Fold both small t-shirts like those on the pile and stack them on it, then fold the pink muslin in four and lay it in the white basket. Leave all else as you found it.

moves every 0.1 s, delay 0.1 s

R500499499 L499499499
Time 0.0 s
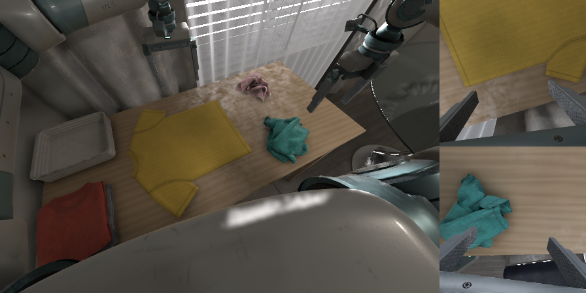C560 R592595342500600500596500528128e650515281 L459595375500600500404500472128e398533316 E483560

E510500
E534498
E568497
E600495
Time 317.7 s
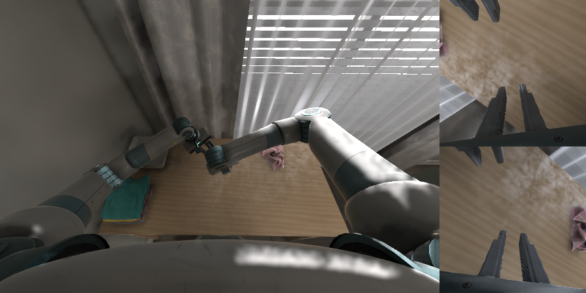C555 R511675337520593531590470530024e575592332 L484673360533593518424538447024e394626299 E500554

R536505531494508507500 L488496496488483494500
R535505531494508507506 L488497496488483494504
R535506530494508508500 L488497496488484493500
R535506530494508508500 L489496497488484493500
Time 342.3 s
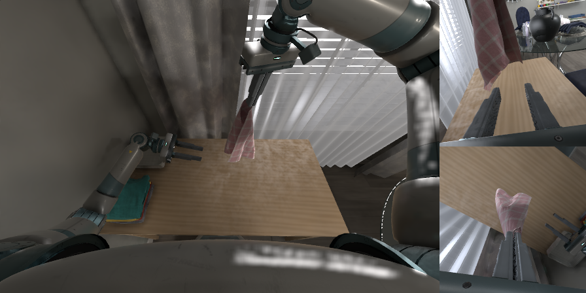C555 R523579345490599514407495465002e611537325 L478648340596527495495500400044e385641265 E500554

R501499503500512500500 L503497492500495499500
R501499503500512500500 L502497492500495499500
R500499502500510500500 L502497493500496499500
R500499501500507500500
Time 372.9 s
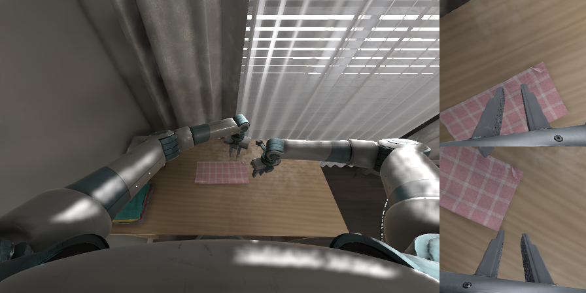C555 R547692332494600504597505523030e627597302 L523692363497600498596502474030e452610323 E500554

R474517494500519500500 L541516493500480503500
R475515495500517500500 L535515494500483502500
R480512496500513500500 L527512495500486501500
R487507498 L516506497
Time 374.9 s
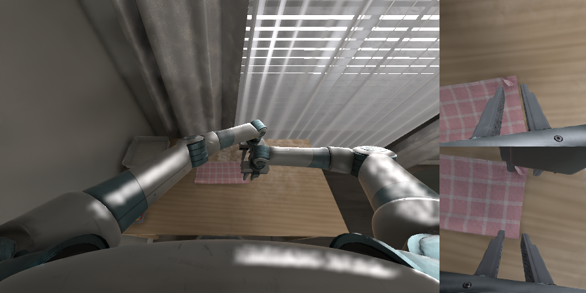C555 R538699331495600504600505499030e618606303 L538699361495600496600505499030e473609318 E500554

Le502490506
L497500498
R499500500 L495502499
R499501500 L492505500
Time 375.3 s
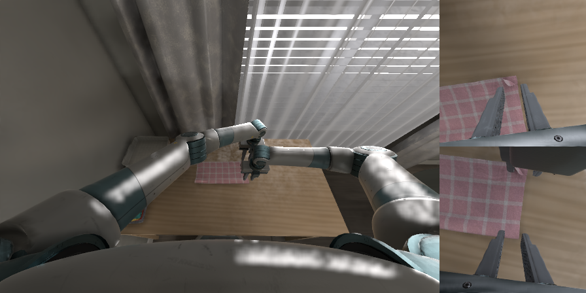C555 R538699331495600504600505499030e618606303 L538698361494600496600506499030e473606319 E500554

R499502501 L490507500
R499503501 L489509501499500500500
R498503500 L490510500
R498503500 L492512500500500499500
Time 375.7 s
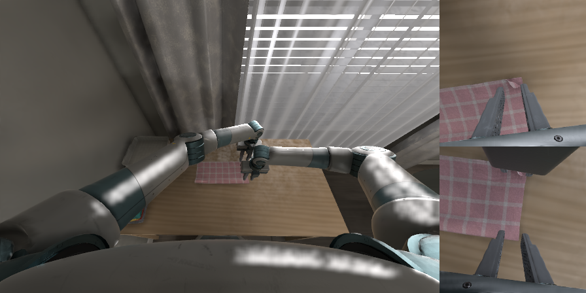C555 R538700331495600504600505499030e618606303 L535702362494600496600506499030e471607320 E500554

R499503499 L494512499500500497500
R499503499 L495513499500500496500
R499503499 L498512499500500495500
R499503499e499499502 L503509499
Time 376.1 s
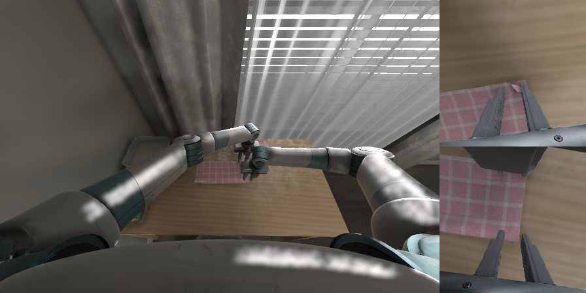C555 R537701331495600504600505499030e617607303 L533707362498600495600502499030e469610318 E500554

R500503499 L509504499
R500502499 L513501498
R500502499 L514500498
R499502499 L515499499
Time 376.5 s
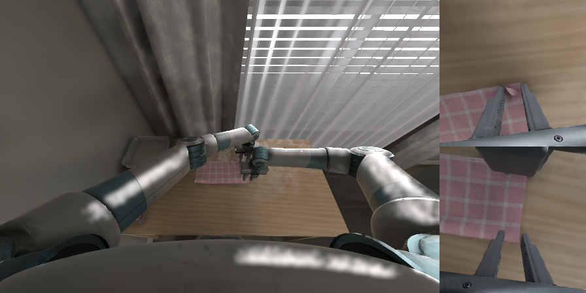C555 R538702331495600504600505499030e617607303 L537708362500600495600500499030e472610317 E500554

R499502499 L514498499
R498503499 L510495499
R499504499 L503491498500500501500
R499505499 L495490499500500503500
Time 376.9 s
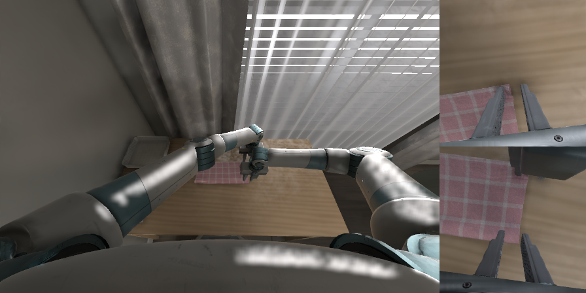C555 R537704331495600504600505499030e616608303 L541708362499600495600501499030e480608315 E500554

R499505500 L489492499500500504500
R499504499 L487496498
R499503499 L488498498500500502500
L491499498
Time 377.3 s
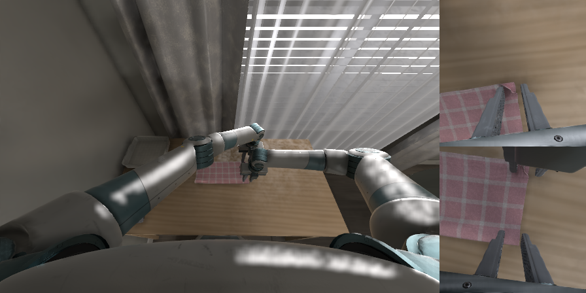C555 R537706331495600504600505499030e616609303 L538706362496600495600504499030e479607316 E500554

L495498498500500501500
hold
hold
hold
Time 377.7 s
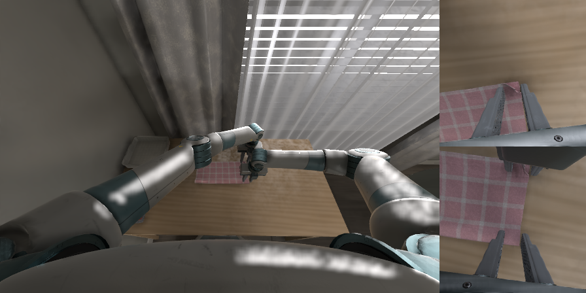C555 R537706331495600504600505499030e616609303 L537706362495600495600505499030e477608317 E500554

hold
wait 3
R500504499 L499504497501500500500
R501508499 L500508497
R501508499 L500508497
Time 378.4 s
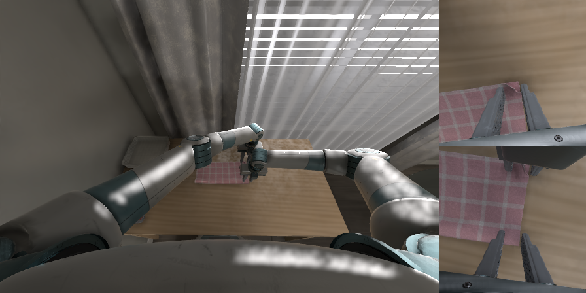C555 R537706331495600504600505499030e616609303 L537706362495600495600505499030e477608316 E500554

hold
R500501499
hold
hold
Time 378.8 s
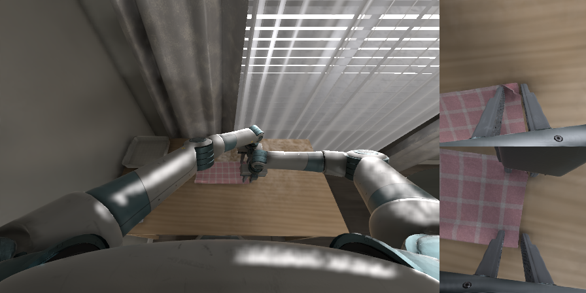C555 R538709331495600504600505499030e615610302 L537709362495600496600505499030e479608315 E500554

hold
R499500499
R499501499 L499500498
R499502499 L499501498
R499502500 L498502498
R499502500
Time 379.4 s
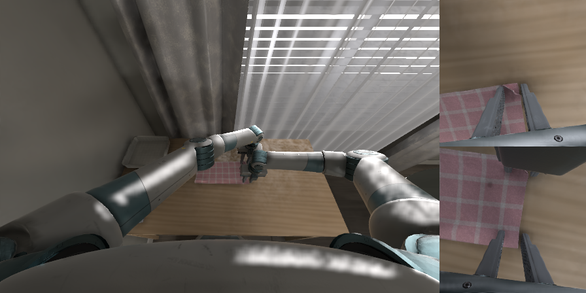C555 R538709331495600504600505499030e615610302 L537709362495600496600505499030e480609315 E500554

R499502499500500500495 L498499499500500500496
R498502499 L498499498
R497501499500500500494 L497500498500500500494
R496501499 L496500498
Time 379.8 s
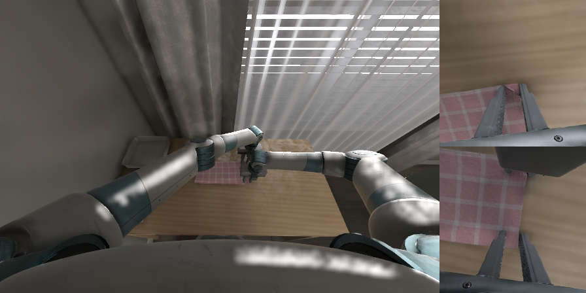C555 R538710332495600504600505499025e615611302 L537710362494600496600505499026e480609315 E500554

R494501499501500501495 L495500499500500500494
R494500499 L494500499
R496500498500500500496 L494500499500500500495
R496501499500500500500 L494500498
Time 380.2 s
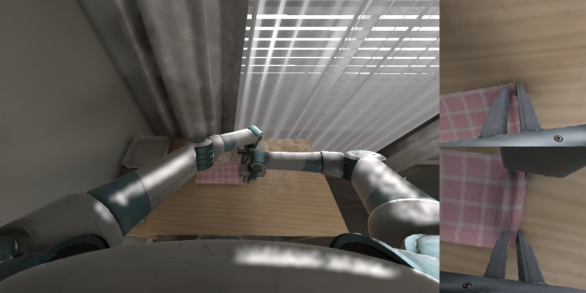C555 R537710332495600505600505499015e614611302 L537710362495600496600505499016e479609315 E500554

R496501499500500500497 L495500498500500500497
R496501499 L495500498
R496501499500500500495 L495501499500500500495
L496501499500500500495
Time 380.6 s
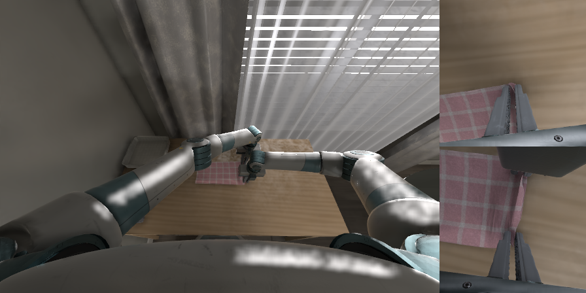C555 R536710332495600505600505499009e614611303 L535710362495600496600505499009e477609316 E500554

R498501499 L496501499
hold
hold
hold
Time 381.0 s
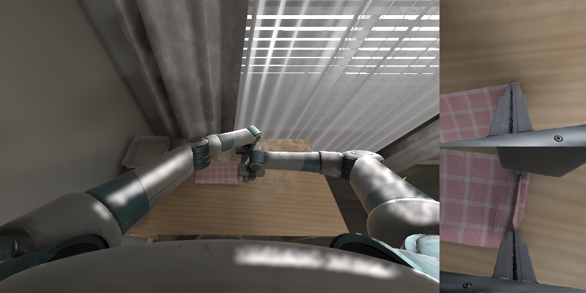C555 R535710332495600505600505499002e613611303 L535710362495600496600505499002e476610316 E500554

hold
hold
L498501499
hold
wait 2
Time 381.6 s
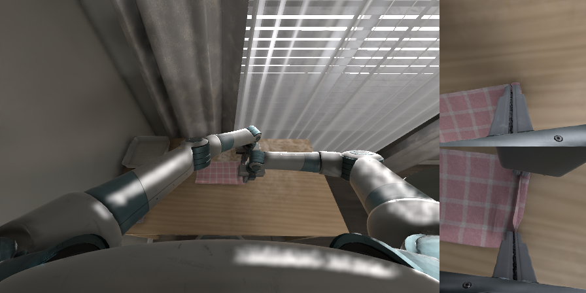C555 R535710332495600505600505499002e613612303 L535710362495600496600505499002e476610316 E500554

hold
hold
R499502499
hold
R499501499
hold
hold
hold
R499502499
hold
R499501499
hold
hold
hold
R499502499
hold
R499501499
hold
hold
R499502499
hold
R499501499
hold
hold
hold
R499502499
hold
hold
R499501499
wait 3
R499502499
hold
R499501499
hold
hold
R499502499
hold
R499501499
hold
hold
L497498499
L498496499501500500506
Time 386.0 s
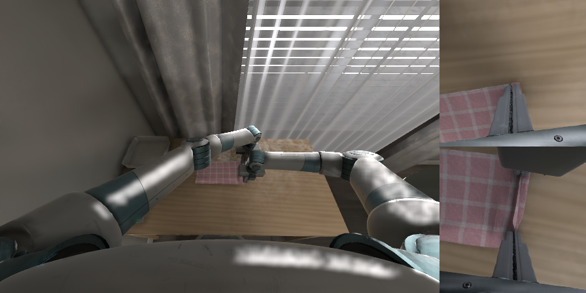C555 R535710332495600505600505499002e613612303 L535710362495600496600505499002e476610316 E500554

L499495499
L502495499501500500511
L504495499501500501500
L506495499502500501514
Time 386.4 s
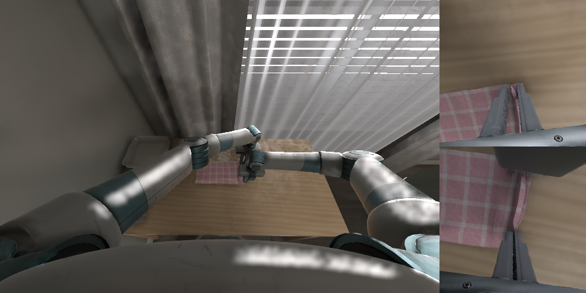C555 R535710332495600505600505499002e614612303 L535709362494600497600506499017e475610317 E500554

L506495499502500502500
L504497499502500502500
L502499499502500502500
L500501499
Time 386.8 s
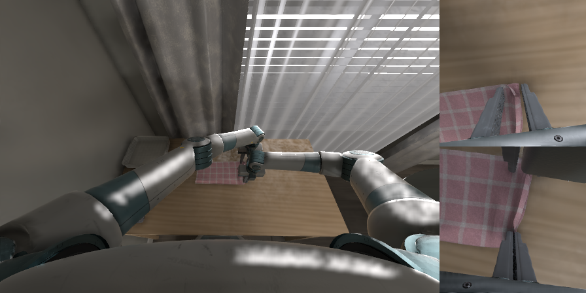C555 R535710332495600505600505499002e613612303 L537708362492600498600508499031e478608316 E500554

L499501499
hold
hold
hold
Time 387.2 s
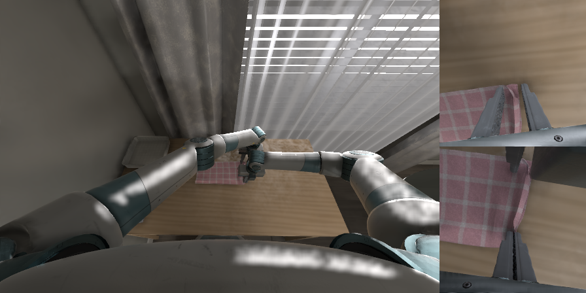C555 R535710332495600505600505499002e613612303 L537708362491600500600509499031e480608315 E500554

L499500498
L499501498
L498502498
L498502499
L498502499
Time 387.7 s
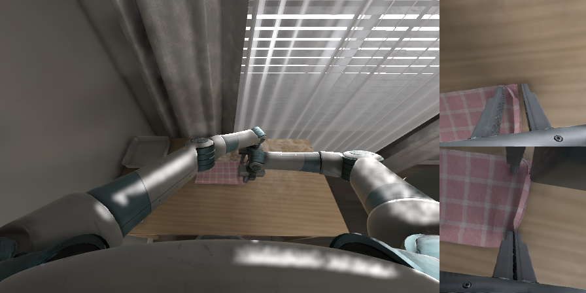C555 R535710332495600505600505499002e613612303 L537709362491600500600509499031e480609315 E500554

L499502499
L499502498e510496498
L499502498500500500496
L498501498
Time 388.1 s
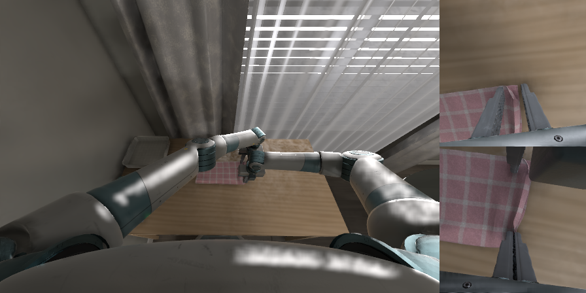C555 R535710332495600505600505499002e614612303 L538710362491600500600509499030e481608315 E500554

L496501499500500500497
L495501499
L494501499500499501496
L493501498500499501500
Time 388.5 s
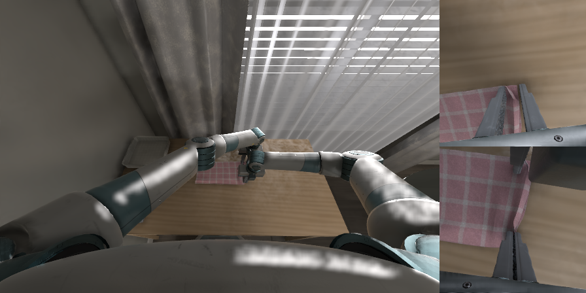C555 R535710332494600505600506499002e613612303 L537710362492600500600508499021e481608315 E500554

L493500498500500501493
L492501498
L493501499500500501497
L493501499
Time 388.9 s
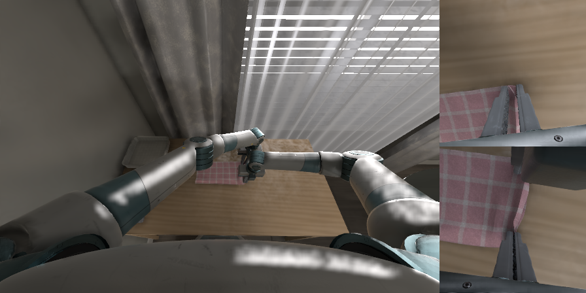C555 R535710332494600505600506499002e613612303 L536710362492600500600508499012e479608316 E500554

L493501499500499501496
L493501499
L495500498500500500495
L496501498
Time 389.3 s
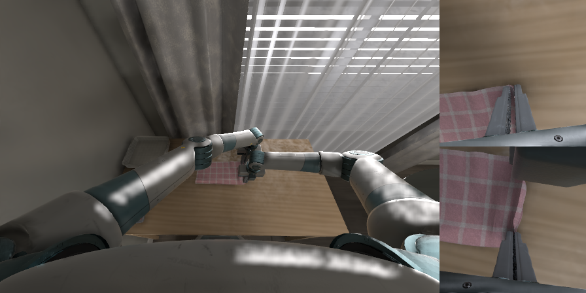C555 R535710332495600505600505499002e613612303 L535710362491600500600509500002e477609316 E500554

L497501498
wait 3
R499500499
R499499499 L498499498
R499498499 L498498498
R499497499 L498497498
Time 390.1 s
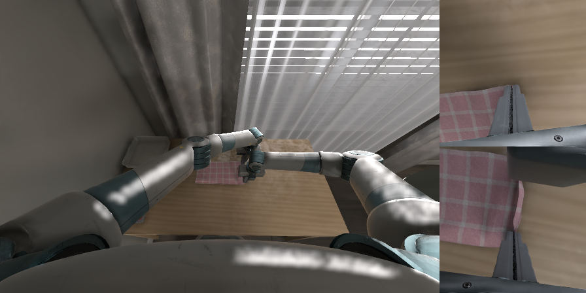C555 R535710332495600505600505499002e613612303 L535710362491600500600509499002e477609317 E500554

R498493500 L497493498499500499500
R496489500 L496489498498500498500
R493483500 L493483498497500497500
R490480499 L491479498497500497500
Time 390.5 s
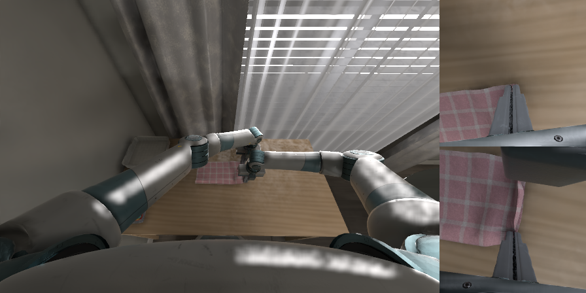C555 R535708332494600505600506499002e613611303 L534708362492600499600508499002e474608318 E500554

R487477499500500499500 L488476499498500497500
R486477499500500498500 L487476498499500497500
R485477499500500497500 L486477498499500497500
R485478499500500497500 L485477498499500497500
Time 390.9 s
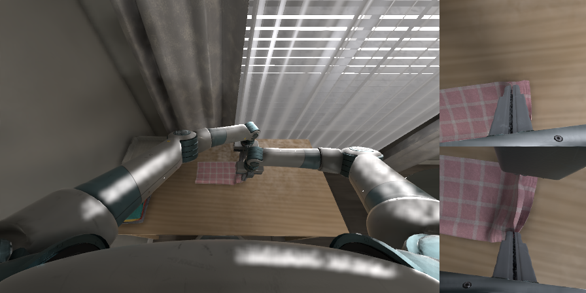C555 R531701332495600505600505499002e612609305 L531701362495600497600505499002e464607323 E500554

R484479499500500497500 L484478499499500497500
R483479499500500497500e483493516 L483479499
R482480499500500497500 L481481499500500498500
R481481499500500497500 L481481499500500497500
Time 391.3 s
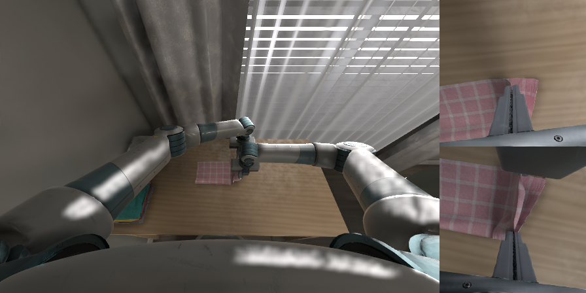C555 R526694332499600505600501499002e607608310 L526694362499600496600501499002e453605326 E500554

R481482499500500497500 L480482499
R480483499500500497500 L480482499499500497500
R479484498500500497500 L479484499499500497500
R478485499500500497500 L478485499500499497500
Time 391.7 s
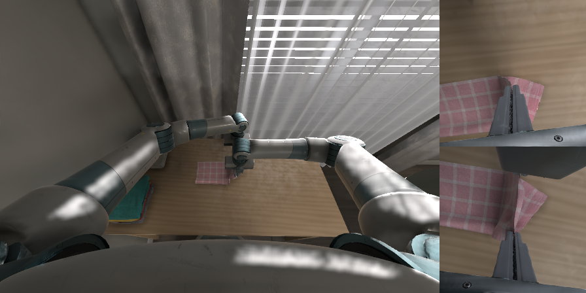C555 R520688332502600505600498499002e601607315 L519688362502600496600498499002e443603328 E500554

R477487499500500497500 L476488499500499497500
R476490499500500497500 L475489499500500497500
R475492499500500496500 L475492499500500496500
R476494499500500496500 L476493499500500496500
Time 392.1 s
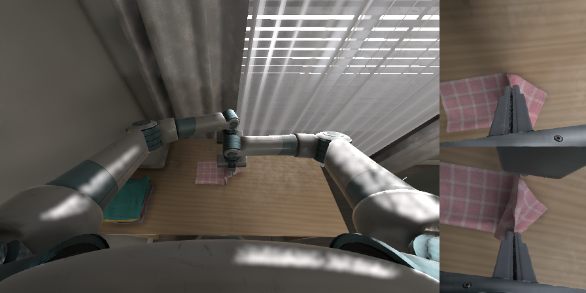C555 R512683332506600505600494499002e592606319 L512683362506600496600494500002e431602329 E500554

R479495499500500496500 L479495498
R484497499e479498508 L484497498500500498500
R491498499 L491498498
hold
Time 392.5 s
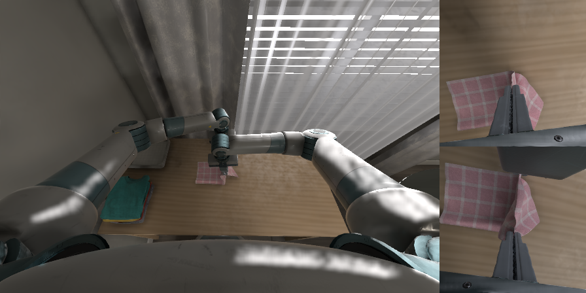C555 R505682332510599504599490499002e582607322 L504681362509599496600491500002e422602328 E500554

hold
hold
hold
hold
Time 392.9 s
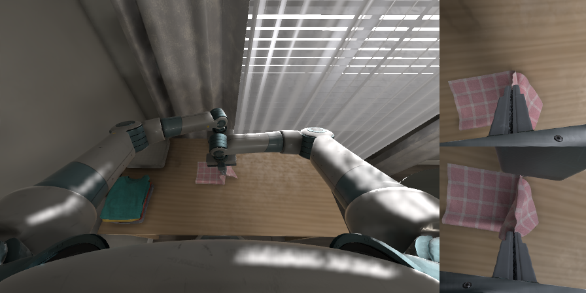C555 R504681332510599504599490499002e581606323 L503681362510599496600490500002e421601328 E500554

L501500500500500499500
hold
hold
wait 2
R497501499500500499500 L496501499
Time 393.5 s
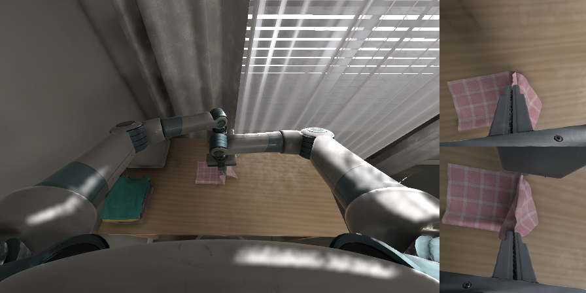C555 R504681332510599504599490499002e581606323 L504681362511599496599489500002e421602328 E500554

R493503499500500498500 L492503499500500499500
R487507499500500497500 L486506499500500498500
R482509499500501497500 L482508499500500497500
R480510499500501496500 L480509498500500496500
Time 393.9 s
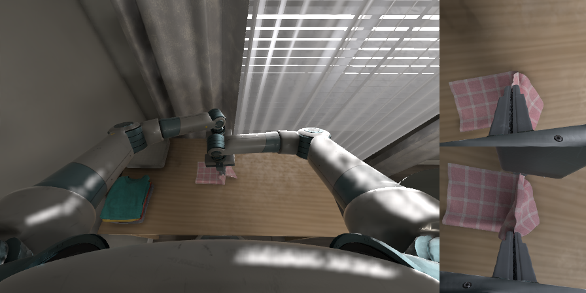C555 R502683332512599504599488499002e578607323 L501683362511599496599489500002e418602327 E500554

R480510499500500496500 L479510499500500496500
R480510499501500496500 L480510499500500496500
R481511499501500496500 L481511499500500496500
R481511499501500496500 L481511498500500496500
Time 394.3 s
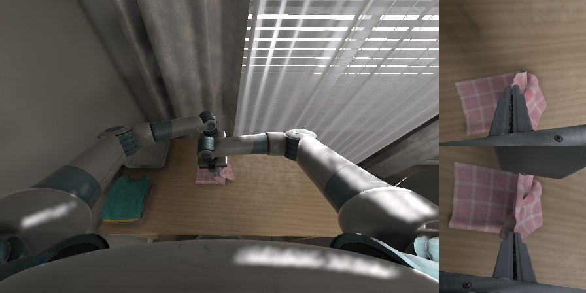C555 R494687332517598504598483498002e565610324 L494687362517599496599483500002e409605323 E500554

R481511499500500496500 L481511499500500496500
R481511499500500496500 L481511499500500496500
R481512499500500496500 L482512499500500495500
R482512499501500496500 L482512499501499495500
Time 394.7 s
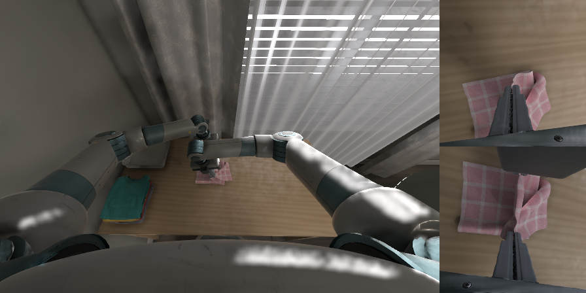C555 R488691332522598504598478498002e557611323 L488690362521598496598479500002e404606320 E500554

R482512499501500496500 L482512499501499495500
R482512499500500496500e467501495 L482513499500500495500
R482513499500500495500 L482513499500500495500
R483513499500500495500 L482513499500500495500
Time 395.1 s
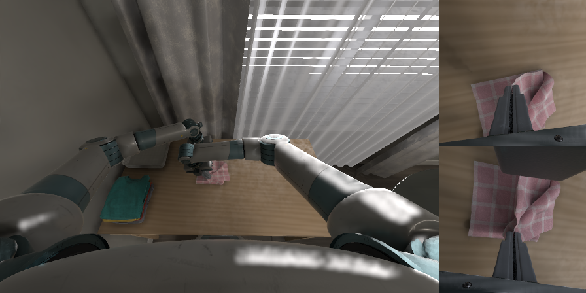C555 R481696332528596504596472498002e543613321 L481696362527596496596473500002e396609315 E500554

R484514499501500496500 L483513499500500496500
R484513499501501496500 L483513499501500496500
R484513499501500496500 L484513499500500495500
R483513499500500495500 L483514498500499495500
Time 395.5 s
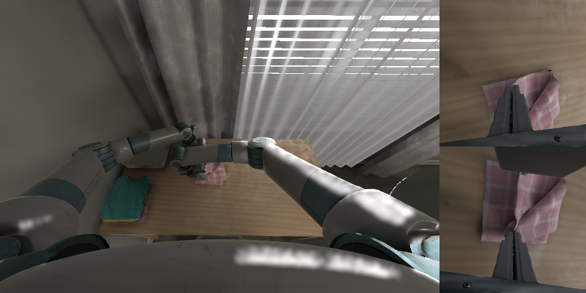C555 R475701332534594504594467497002e532614317 L475701362533594496594467500002e391612310 E500554

R483513498500500496500 L483513499500499496500
R486511498500500497500 L487511498501500496500
R490508499501500498500 L489508499
R495504499 L495504499500500498500
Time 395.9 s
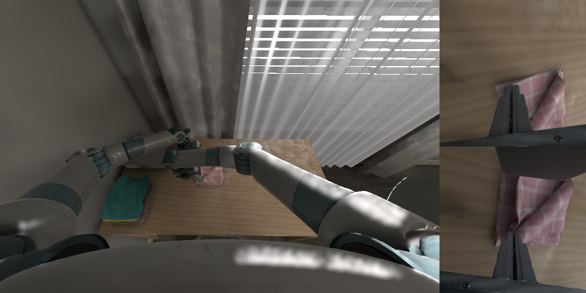C555 R470706332538592503592462498002e523615313 L470705362537593496593463501002e389613307 E500554

hold
hold
R500499499500500500500 L501499499
hold
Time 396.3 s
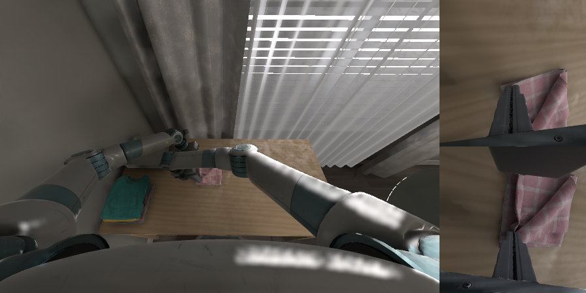C555 R469707332539592504592461497002e520615312 L468707362539592496592461501002e388614306 E500554

hold
R501499499
hold
hold
